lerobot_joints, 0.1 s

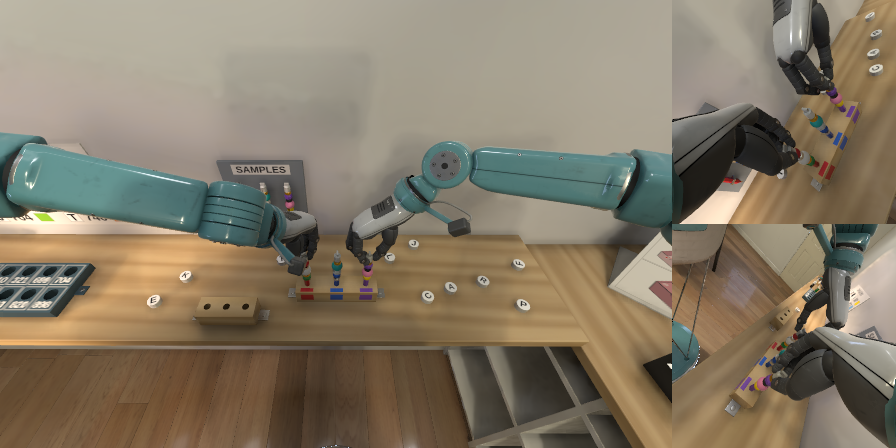R joints 95 36 -99 96 112 -51 -42, 455 -68 139, 0 -2 -100, -5 100 -2, 5, tips 14 37 124, 24 56 125, 6 58 125. L joints 106 33 -113 121 50 -58 78, 452 66 139, 0 1 -100, -90 43 0, 4, tips 17 -38 123, 24 -58 125, 6 -56 124. Torso joints 349. Base. Head 0 45. Camera 135 0 548, 71 0 -71, 0 -100 0
{"right_j1.pos": 95.1, "right_j2.pos": 35.7, "right_j3.pos": -99.4, "right_j4.pos": 96.4, "right_j5.pos": 111.8, "right_j6.pos": -51.3, "right_j7.pos": -41.6, "right_grip.pos": 5, "right_thumb_x.pos": 14.4, "right_thumb_y.pos": 37.0, "right_thumb_z.pos": 123.7, "right_index_x.pos": 24.1, "right_index_y.pos": 56.0, "right_index_z.pos": 124.8, "right_middle_x.pos": 5.9, "right_middle_y.pos": 58.0, "right_middle_z.pos": 124.5, "left_j1.pos": 106.2, "left_j2.pos": 32.9, "left_j3.pos": -113.3, "left_j4.pos": 121.1, "left_j5.pos": 50.2, "left_j6.pos": -57.8, "left_j7.pos": 78.5, "left_grip.pos": 4, "left_thumb_x.pos": 17.3, "left_thumb_y.pos": -38.5, "left_thumb_z.pos": 123.4, "left_index_x.pos": 24.2, "left_index_y.pos": -58.5, "left_index_z.pos": 124.9, "left_middle_x.pos": 6.1, "left_middle_y.pos": -55.8, "left_middle_z.pos": 124.2, "t1.pos": 349.4, "forward.pos": 0.0, "left.pos": 0.0, "turn_left.pos": 0.0, "pan.pos": 0.0, "tilt.pos": 45.0}

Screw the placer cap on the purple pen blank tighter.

{"right_j1.pos": 102.0, "right_j2.pos": 38.8, "right_j3.pos": -108.5, "right_j4.pos": 107.1, "right_j5.pos": 95.2, "right_j6.pos": -38.1, "right_j7.pos": -7.9, "right_grip.pos": 0, "right_thumb_x.pos": 16.5, "right_thumb_y.pos": 47.0, "right_thumb_z.pos": 120.6, "right_index_x.pos": 22.8, "right_index_y.pos": 50.7, "right_index_z.pos": 123.0, "right_middle_x.pos": 5.9, "right_middle_y.pos": 54.0, "right_middle_z.pos": 122.5, "left_j1.pos": 110.6, "left_j2.pos": 35.7, "left_j3.pos": -118.7, "left_j4.pos": 117.1, "left_j5.pos": 61.7, "left_j6.pos": -39.0, "left_j7.pos": 51.7, "left_grip.pos": 0, "left_thumb_x.pos": 15.4, "left_thumb_y.pos": -53.5, "left_thumb_z.pos": 118.4, "left_index_x.pos": 21.7, "left_index_y.pos": -48.8, "left_index_z.pos": 121.8, "left_middle_x.pos": 6.0, "left_middle_y.pos": -50.3, "left_middle_z.pos": 121.7, "t1.pos": 348.2, "forward.pos": -0.1, "left.pos": -0.1, "turn_left.pos": 0.0, "pan.pos": 0.0, "tilt.pos": 45.0}
